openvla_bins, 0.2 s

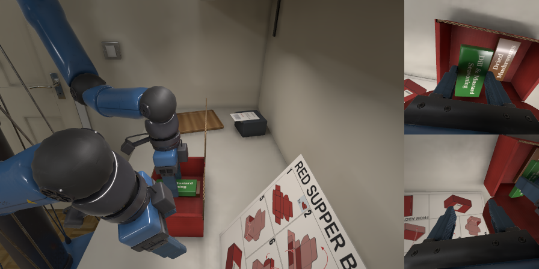R -55 169 392, 36 62 70, -31 -62 72, 64. L -73 128 576, 8 86 51, 2 -51 86, 54. Base. Camera 518, -1 -86 -51

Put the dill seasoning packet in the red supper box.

128 128 128 128 128 128 175 128 153 143 128 129 129 142 128 128 128
